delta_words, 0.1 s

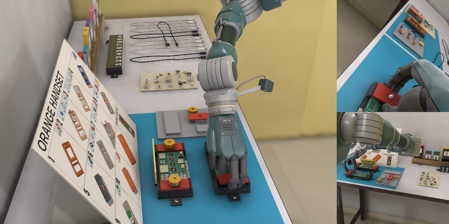R 126 578 642, 2 100 -3, 10 -3 -99, 25, tips 14 27 124, 23 67 126, 7 67 126, -10 41 59, -21 41 53. Base. Camera 616, -1 54 84, 100 2 0

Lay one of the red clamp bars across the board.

R down 1 open 2t500498500i500501500m500501500r500500501l501500501
